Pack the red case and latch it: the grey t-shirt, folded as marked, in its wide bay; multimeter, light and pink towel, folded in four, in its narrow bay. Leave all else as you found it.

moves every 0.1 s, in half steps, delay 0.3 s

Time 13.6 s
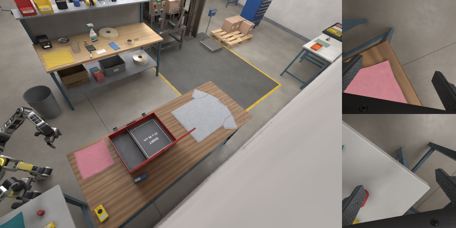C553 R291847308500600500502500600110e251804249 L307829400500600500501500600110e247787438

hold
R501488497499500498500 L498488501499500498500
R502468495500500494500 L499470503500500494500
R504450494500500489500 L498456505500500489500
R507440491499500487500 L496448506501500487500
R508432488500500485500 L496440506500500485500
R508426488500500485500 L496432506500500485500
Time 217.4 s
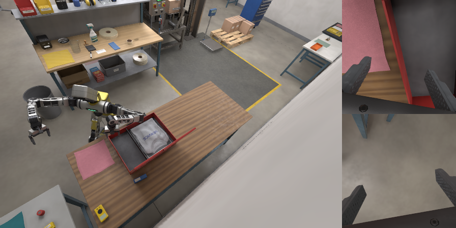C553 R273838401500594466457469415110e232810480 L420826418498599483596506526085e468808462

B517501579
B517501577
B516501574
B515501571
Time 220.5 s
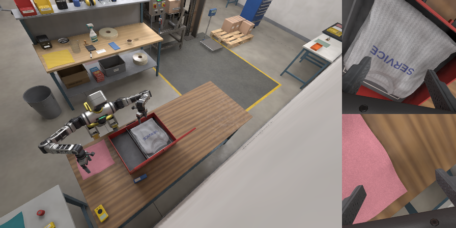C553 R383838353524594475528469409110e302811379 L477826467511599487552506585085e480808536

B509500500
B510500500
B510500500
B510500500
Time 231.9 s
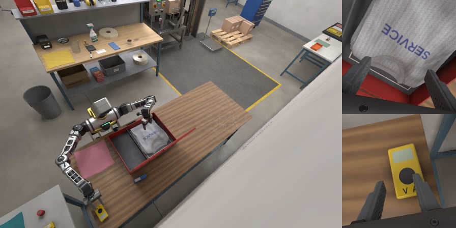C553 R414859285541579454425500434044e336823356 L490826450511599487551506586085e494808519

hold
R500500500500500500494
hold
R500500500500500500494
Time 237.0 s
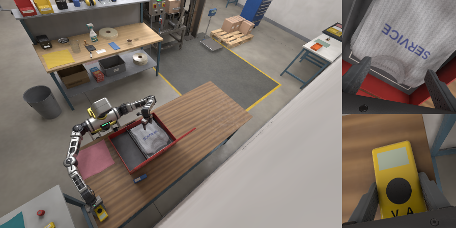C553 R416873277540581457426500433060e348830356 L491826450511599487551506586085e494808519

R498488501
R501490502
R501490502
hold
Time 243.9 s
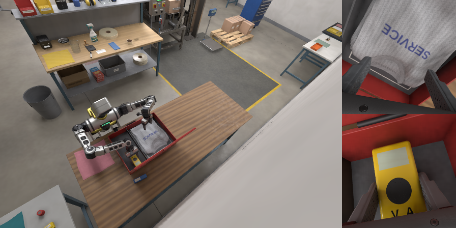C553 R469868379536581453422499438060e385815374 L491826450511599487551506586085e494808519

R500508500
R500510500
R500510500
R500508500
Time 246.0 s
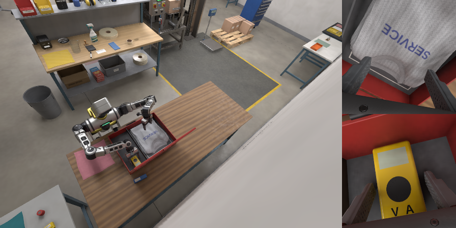C553 R469871379537581454421500438078e385816373 L491826450511599487551506586085e494808519

R491460510
R489460504
R488458503
R485456500
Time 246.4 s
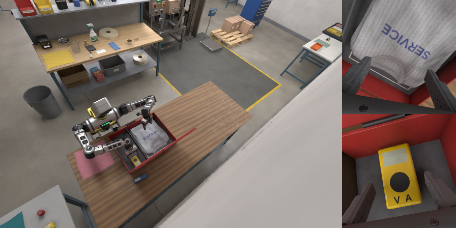C553 R467863382537581454422500438078e383812374 L491826450511599487551506586085e494808519

R484458498
R483462494
R482468492
R481476490
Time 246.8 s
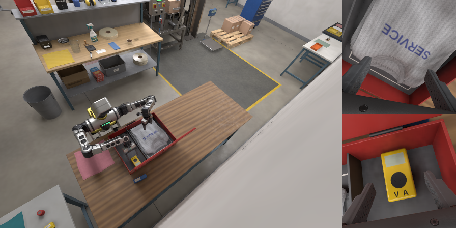C553 R465855383537581454422500438078e381807373 L491826450511599487551506586085e494808519

R477486481500498500500
R472492473500494500496
R464494465500488500500
R457494457500484500492
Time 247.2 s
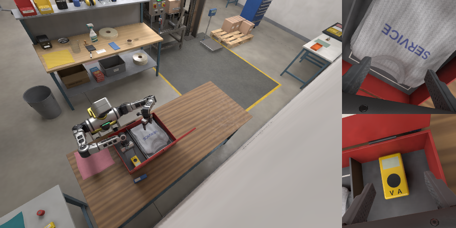C553 R460846381537581454422500438078e376804372 L491826450511599487551506586085e494808519

R451496448499480498500
R449496443499476498488
R448496441499472496500e404518472
R450496440498472494497
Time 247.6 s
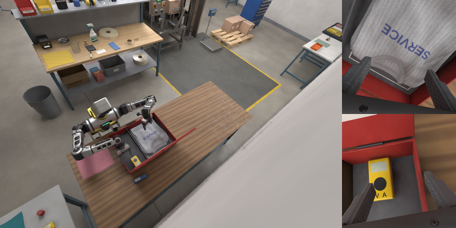C553 R452845373541581457427500432078e365805366 L491826450511599487551506586085e494808519

R456496444496472495500
R464498448496470495500
R474496457495472493500
R483498464493474492496
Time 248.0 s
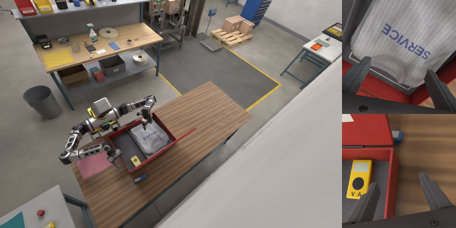C553 R441844360551579465442501418063e345809359 L490826450511599487551506586085e494808519

R494500470493474492500
R502504473495474493500
R508508473495474493500
R512512471494474491500
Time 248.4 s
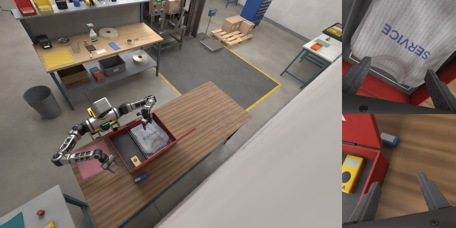C553 R435843352560575473459501409059e331816357 L490826450511599487551506586085e494808519

R512514471496472491500
R514518471496472491497
R516520470494474490500
R518522469493474488500
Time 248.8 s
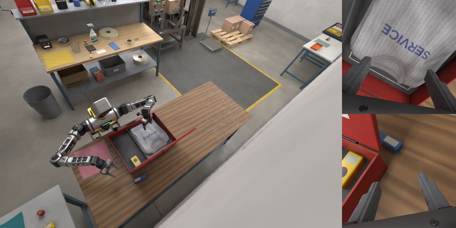C553 R436844345568571483478498402059e328821357 L491826450511599487551506586085e494808519

R519522471496476489500
R519522473496478489500
R518522475496478489500
R519522477496480491500
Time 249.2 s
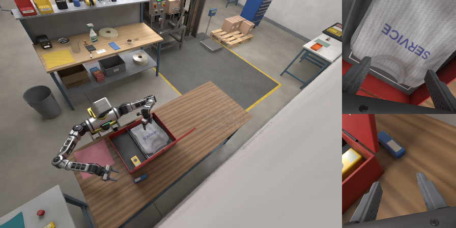C553 R439848339576565496498496400056e329827356 L491826450511599487551506586085e494808519

R520520481496484491500
R523520487496486491500
R524520490497486493500
R527520493498486494500
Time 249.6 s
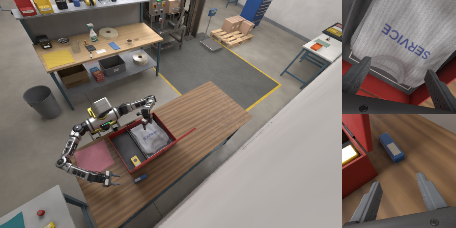C553 R444854332581558509517492402056e334834356 L490826450511599487551506586085e494808519

R531520496500486494500
R534524499500488494500
R538522502500490494500
R541522505500490496500
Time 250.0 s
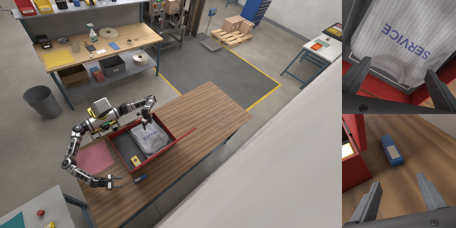C553 R450858330583553517527489404056e342839356 L491826450511599487551506586085e494808519

R542522507501490497500
R540522508501492497500
R524514506
R507504501500498500500
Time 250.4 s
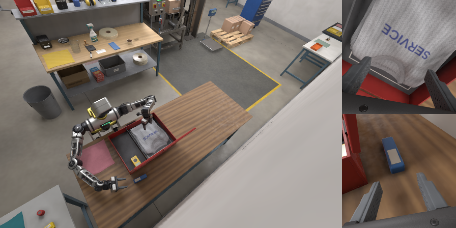C553 R458863330583550525535488407056e353842358 L490826450511599487551506586085e494808519

hold
hold
R510506504
R519512510
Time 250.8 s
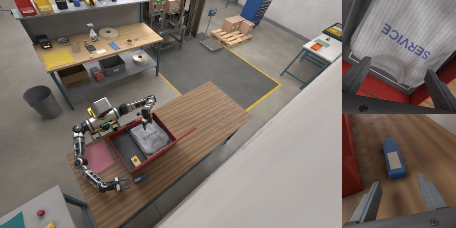C553 R463866332583548529539488409056e361843360 L491826450511599487551506586085e494808519

R522516513502498499500
R521514509
R519512510
R519510510501500502500
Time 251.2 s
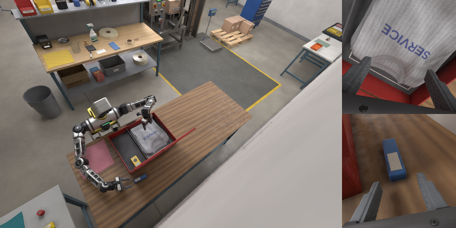C553 R465867333582548529539488409056e363843361 L491826450511599487551506586085e494808519

R518510508
R516508509
R514506507
R513504506
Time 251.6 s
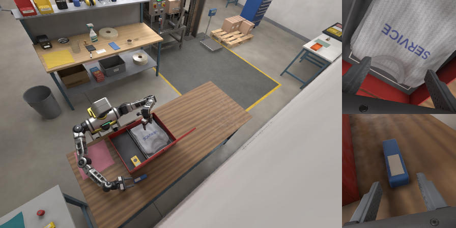C553 R470870335582548530540489409056e368844363 L490826450511599487551506586085e494808519

R516502507
R514502507
R511502506
R511502506
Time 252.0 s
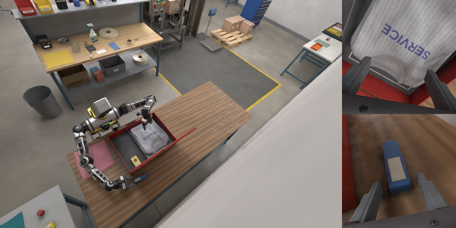C553 R473872336582548531540489409056e371844364 L490826450511599487551506586085e494808519

R512502504
R510502504
R509500505
R508500503
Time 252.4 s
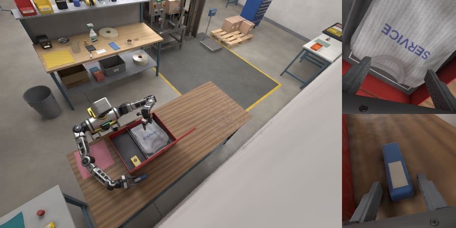C553 R476872338582548531540489409056e374844366 L491826450511599487551506586085e494808519

R505500502
hold
hold
hold
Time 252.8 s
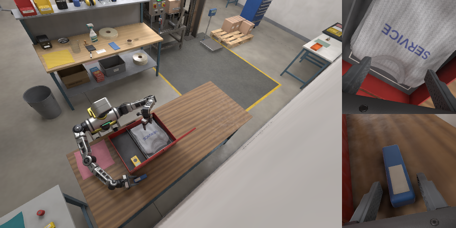C553 R478872339582548530540489409056e376844367 L490826450511599487551506586085e494808519

R500500500500498500460
R500500500500498500460
R501500502500500500462
hold
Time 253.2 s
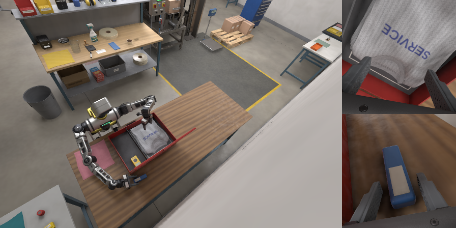C553 R478872339582548531540489409053e376844367 L491826450511599487551506586085e494808519

hold
hold
R497496497500500500500
R494492496
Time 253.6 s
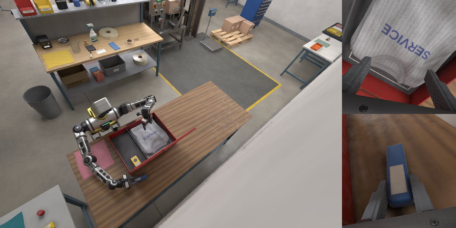C553 R478872339582548531540489409034e377844367 L490826450511599487551506586085e494808519

R490488496
R487488494
R484488491
R484486493
R479486491
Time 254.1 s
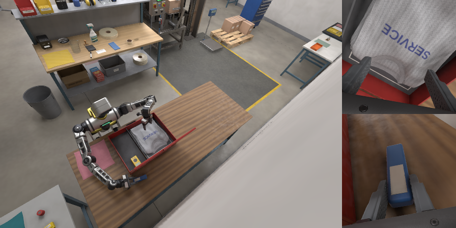C553 R477871339582548531541489409034e375843366 L491826450511599487551506586085e494808519

R474488489
R467488483
R462488481
R457486479
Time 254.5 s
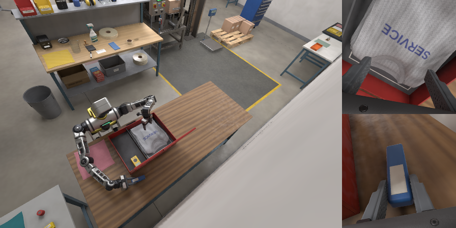C553 R474869337582548531540489409034e371843364 L491826450511599487551506586085e494808519

R454488477502502499500
R452488478503502501500
R451486479501502502500
R453484480
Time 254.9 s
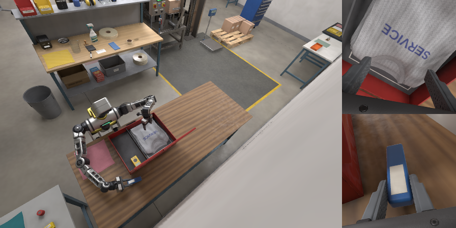C553 R465866332582548531540489409034e364843361 L491826450511599487551506586085e494808519

R454484482501502502500
R455484486
R459482489501502502500
R463482493501504502500e458486493
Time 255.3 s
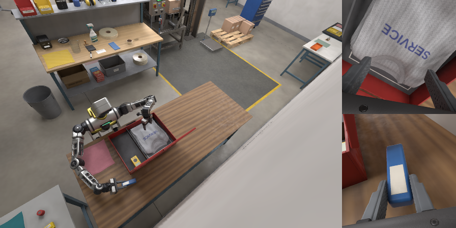C553 R454863328582549529539490408034e354842358 L491826450511599487551506586085e494808519

R462482496501508502500
R460480497501514502500
R459476499501516504500
R458476502501520504500
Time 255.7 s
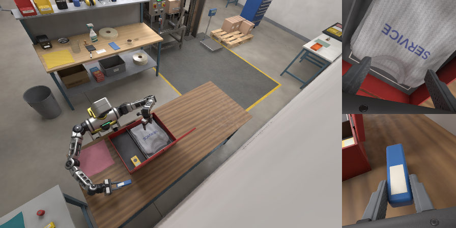C553 R445859325582550528537491407034e346840356 L491826450511599487551506586085e494808519

R458476504503524501500
R459476506503526501500
R460474508503526501500
R461474511503526501500
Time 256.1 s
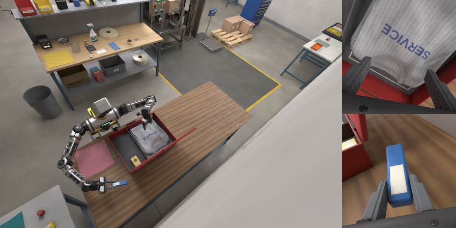C553 R436854325584552517525493403034e332837356 L491826450511599487551506586085e494808519

R465478514503526501500
R470478516504526499500
R473480518504524499500
R475482519504522500500
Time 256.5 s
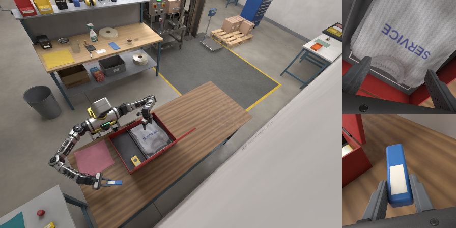C553 R427849326585553501505495400034e317834359 L491826450511599487551506586085e494808519

R479484522505522502500
R481486523505522502500
R481486523503522501500
R481486523503522501500
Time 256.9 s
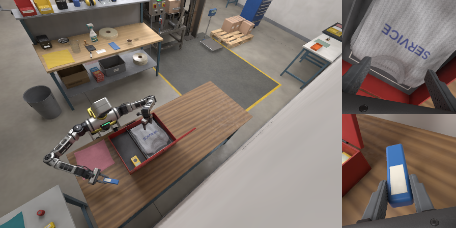C553 R421845330584553486486497401034e308830362 L491826450511599487551506586085e494808519

R483488522503522501500
R484488524503522501500
R484488526503522501500
R485488528503522501500
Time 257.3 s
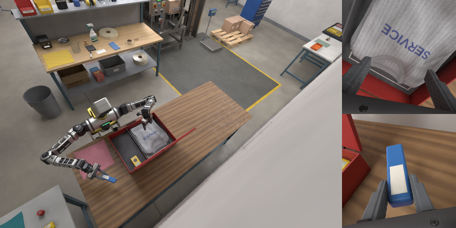C553 R416841335580554473469499405034e304828364 L491826450511599487551506586085e494808519

R488490529503522501500
R490492530500522500500
R491492532500524500500
R495492535500524500500
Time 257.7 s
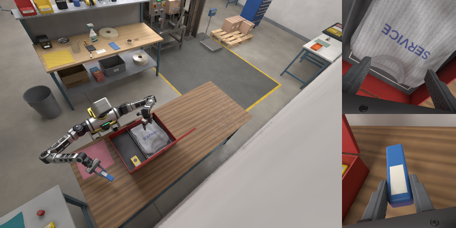C553 R413839340574555463455500411034e303827365 L491826450511599487551506586085e494808519

R496494534500522500500e528478489
R497496520500514500500e517482493
Re506494498
hold
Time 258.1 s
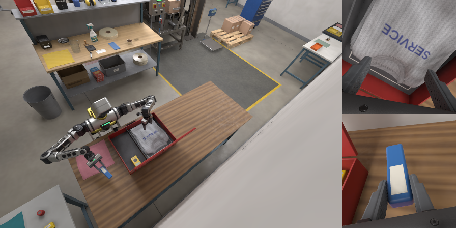C553 R411837347566556450440500420034e306825363 L490826450511599487551506586085e494808519

hold
B499500500
B492500500
B481500500
B475500500
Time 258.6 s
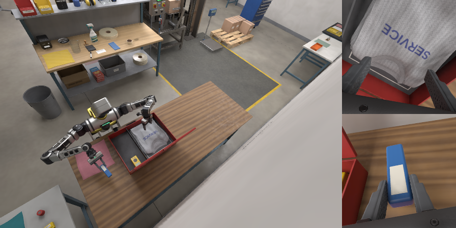C553 R410837350562556445433500425034e308822362 L491826450511599487551506586085e494808519

B480500500
B492500502
B499500510
B499500521
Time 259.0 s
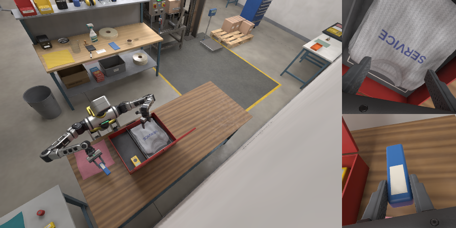C553 R407837354562556445433500425034e304823368 L487826454511599487551506586085e489808524

R501498502 B496500533
B494500544
R503500501 L501500502 B492500554
B491499562
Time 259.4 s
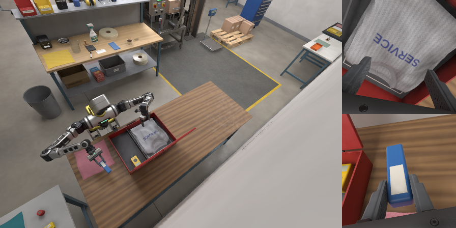C553 R408837359564556447436500423034e306823368 L485826461511599487549506587085e486808530

L499500503 B490499568
B490499572
R501498502 L501500502 B489499575
B489499576
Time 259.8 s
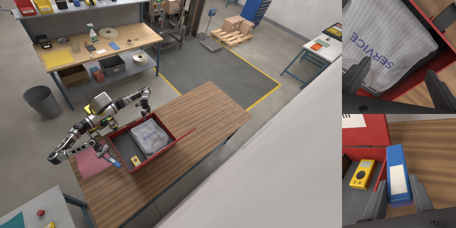C553 R423837367570556456447500415034e323822361 L485826479513599489537506593085e475808551

B489500575
B490500571
B491499565
B492499559
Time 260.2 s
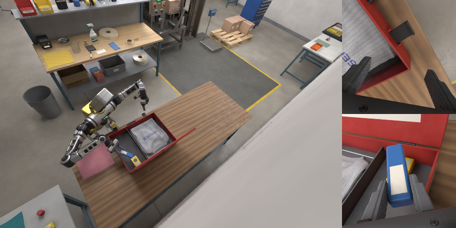C553 R446837389579556475470500405034e349822357 L478826512515599492512506599085e452808577

R499500498 B493500551
L500500500 B494500540
R499500498 B496500529
L500500496 B498500518
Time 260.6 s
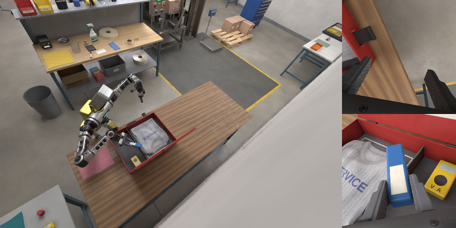C553 R461837409583556492490500401034e372822359 L467826537517599495491506599085e428808595

R499500498 L501500497 B498500507
B489500501
B475500499
B460500499
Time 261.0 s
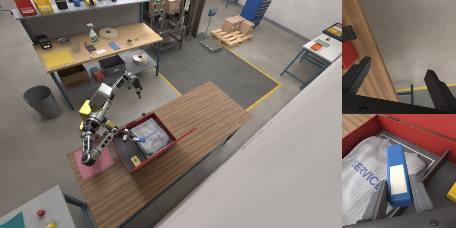C553 R466837420583556500500500400034e382822361 L460826548517598497482506598085e416808601

B450500499
B447500500
B452500500
R500500500 L502500499 B462500500
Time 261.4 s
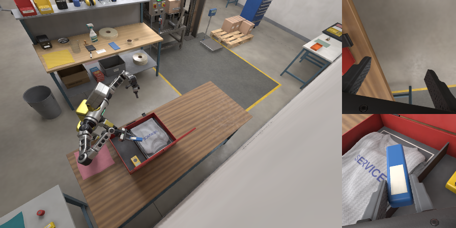C553 R459837421583556500500500400034e372823363 L453826549517599497482506598085e406808603

B476500500
hold
hold
hold
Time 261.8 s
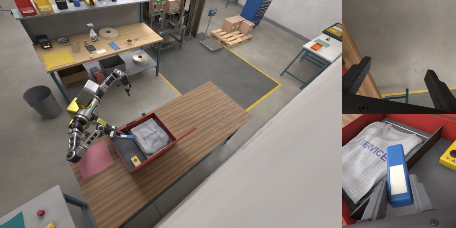C553 R435836425583556500499500400034e351823366 L429826553517598497482506598085e386808607

hold
hold
hold
R507502491501514502500
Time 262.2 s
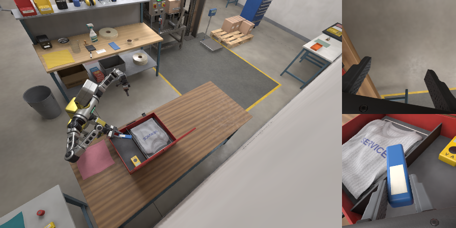C553 R433837425583556500499500400034e349823367 L428826553517599497482506598085e384808607

R517506483499530503500
R520510481499534503500
R518512480500532500500
R515512479499532498500
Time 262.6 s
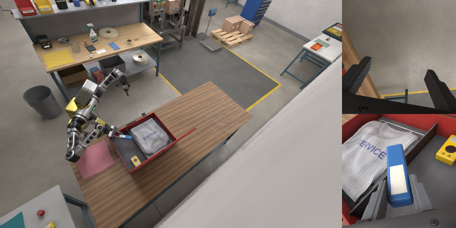C553 R434837424582557494492500400034e350822367 L427826553517599497482506598085e384808607

R516512481499532498500
R515514483500530500500
R512516482500528500500
R512518482499526498500
